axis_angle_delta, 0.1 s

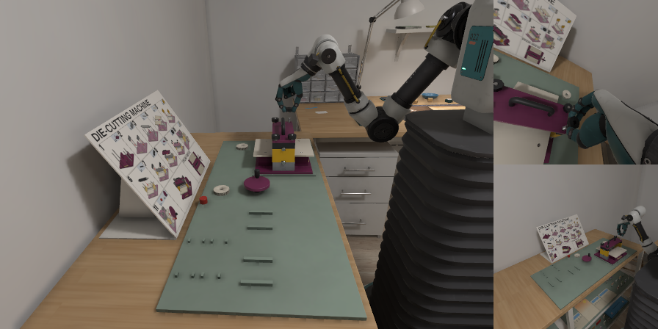R 474 -287 176, 3 3 -100, 95 -30 1, 16, tips 15 30 124, 24 61 125, 6 62 125, -10 43 56, -22 41 51. Base. Camera 539 728 455, 8 -89 -44, -100 -7 -4

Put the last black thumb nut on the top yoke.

position: 0.0 0.3 -0.3; rotation: -0.22 0.29 -0.93 1.5; gripper: 0.1; thumb: 0.3 2.1 -0.7; index: -0.2 -1.3 -0.5; middle: 0.0 -0.9 -0.4; ring: 0.0 -0.1 0.0; little: 0.1 -0.1 0.1
base: 0.0 0.0 0.0
